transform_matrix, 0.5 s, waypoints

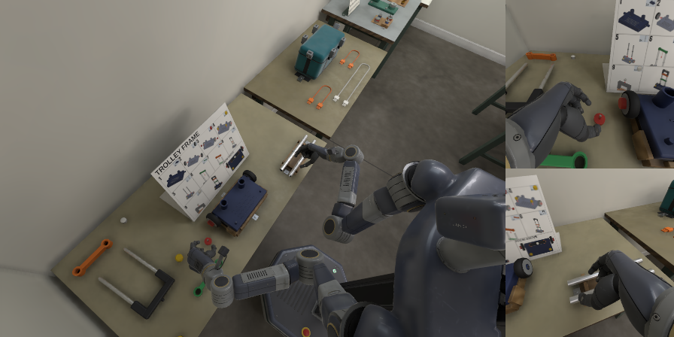R 422 -331 91, 37 53 -77, 82 -57 0, 28, tips 15 17 125, 15 76 125, 6 43 74, -10 40 66, -21 39 60. L 531 207 58, 21 -57 -79, -94 -35 0, 28, tips 15 -17 124, 15 -77 125, 6 -44 74, -10 -41 66, -21 -39 59. Base. Camera 348 323 1016, 21 -46 -87, -82 -56 10
right matrix: 0.442 0.819 0.367 0.422 0.626 -0.574 0.528 -0.331 0.643 -0.003 -0.766 0.091; gripper: 0.028; thumb: 0.015 0.017 0.125; index: 0.015 0.076 0.125; middle: 0.006 0.043 0.074; ring: -0.010 0.040 0.066; little: -0.021 0.039 0.060
left matrix: 0.277 -0.938 0.209 0.531 -0.741 -0.347 -0.574 0.207 0.611 0.004 -0.792 0.058; gripper: 0.028; thumb: 0.015 -0.017 0.124; index: 0.015 -0.077 0.125; middle: 0.006 -0.044 0.074; ring: -0.010 -0.041 0.066; little: -0.021 -0.039 0.059
base: 0.000 0.000 0.000

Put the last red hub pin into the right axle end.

right matrix: 0.441 0.819 0.367 0.422 0.626 -0.574 0.528 -0.331 0.643 -0.003 -0.766 0.091; thumb: 0.015 0.017 0.124
left matrix: 0.268 -0.941 0.207 0.539 -0.748 -0.338 -0.572 0.186 0.608 -0.002 -0.794 0.014
